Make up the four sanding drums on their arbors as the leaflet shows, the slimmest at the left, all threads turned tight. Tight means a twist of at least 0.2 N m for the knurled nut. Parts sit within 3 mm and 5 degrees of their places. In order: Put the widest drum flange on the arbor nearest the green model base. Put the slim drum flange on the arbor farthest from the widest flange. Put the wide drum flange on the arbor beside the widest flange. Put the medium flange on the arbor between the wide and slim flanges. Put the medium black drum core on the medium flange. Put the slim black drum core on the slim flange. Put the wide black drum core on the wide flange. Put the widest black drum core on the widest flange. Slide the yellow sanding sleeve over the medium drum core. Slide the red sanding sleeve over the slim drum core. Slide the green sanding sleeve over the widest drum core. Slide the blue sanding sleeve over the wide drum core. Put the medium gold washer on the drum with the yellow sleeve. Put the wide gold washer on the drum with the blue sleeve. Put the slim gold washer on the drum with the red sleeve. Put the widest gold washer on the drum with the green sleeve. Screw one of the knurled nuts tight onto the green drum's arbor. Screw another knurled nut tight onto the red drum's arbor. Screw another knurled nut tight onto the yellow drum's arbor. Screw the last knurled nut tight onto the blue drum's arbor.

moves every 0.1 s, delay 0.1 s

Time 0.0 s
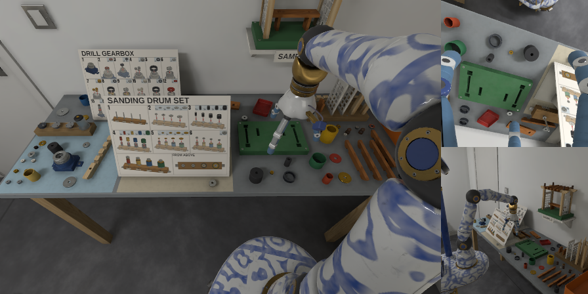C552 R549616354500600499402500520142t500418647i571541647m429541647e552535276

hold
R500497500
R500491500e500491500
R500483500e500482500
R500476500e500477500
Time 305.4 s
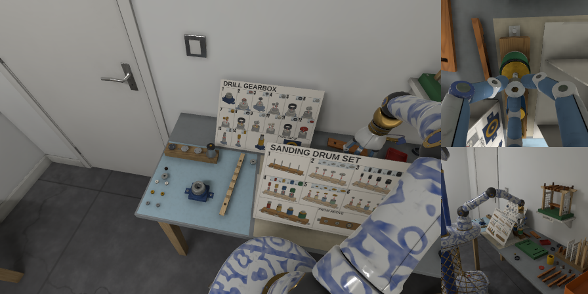C552 R627666370500600500434500425020t500483645i516509646m484509646e598570302

R500511500
R500509500
R500506500
hold
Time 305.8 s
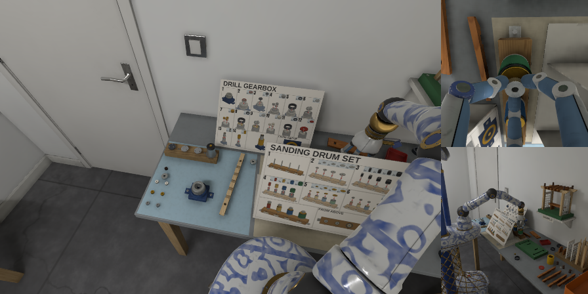C552 R628670370500600500434500425020t500483645i516509646m484509646e598572303

hold
R500501500500525500500e492497506
R500501499500549500500
R500501499500560500500
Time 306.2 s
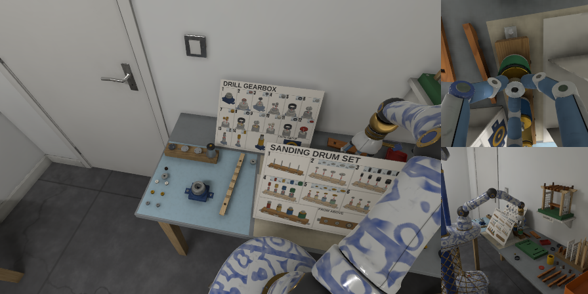C552 R628670370500600500413500451020t500482645i516509646m485509645e596571304

R500501499500562500500
R500501499500561500500
R500501499500562500500
R500501499500562500500
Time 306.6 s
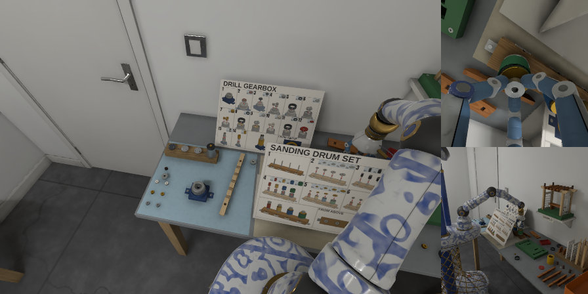C552 R628670370500600500407500536020t500483645i516509646m484509646e591570308

R499501499500562500500
R499501499500561500500
R499501499500562501500
R499501499500561501500
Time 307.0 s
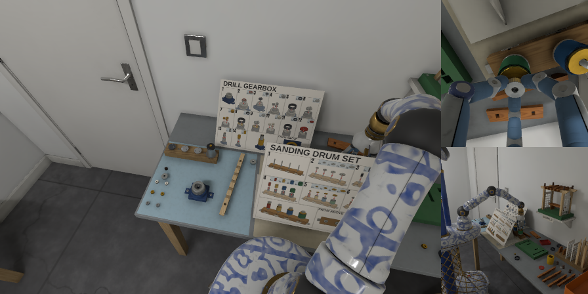C552 R628670370500600500470500596020t500483645i516509646m484509646e585569311

R499501499500561500500
R498501499500561500500t500519490i471486481
R498501499500561500500
R498501499500562500500
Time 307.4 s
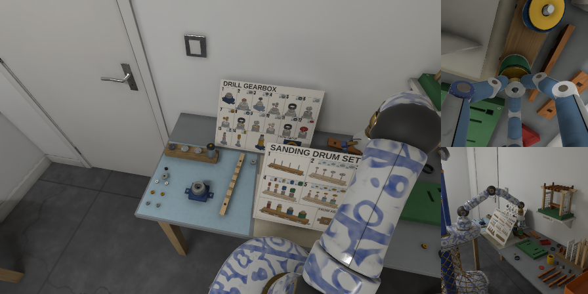C552 R628670369500600500555500583020t500483645i516509646m484509646e580570315

R498501500500561500500
R498501500500562501500
R498501500500562501500
R498501500500561500500e484507512
